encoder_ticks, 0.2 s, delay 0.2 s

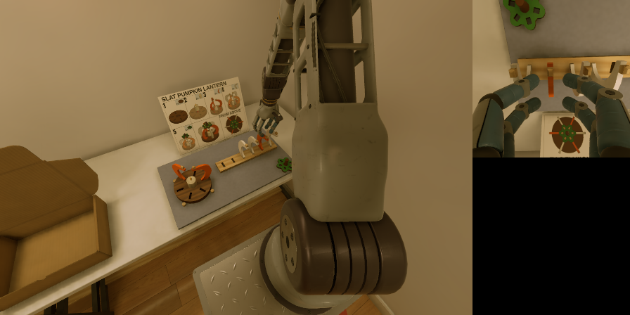R joints 27 47 102 1 31 -119, 688 -250 165, 0 1 -100, -3 100 1, 30, tips 19 -23 147, 18 23 147, -18 23 147, -18 -23 147. Torso joints 559. Base. Head -27 51. Camera 182 155 746, 56 -29 -78, -45 -89 0
2351,2583,3214,2057,2398,694,30,19,-23,147,18,23,147,-18,23,147,-18,-23,147,559,0,0,2048,1741,2628

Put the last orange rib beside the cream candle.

2349,2589,3214,2048,2387,703,29,19,-22,147,18,22,147,-18,22,147,-18,-22,147,559,0,0,2048,1742,2628
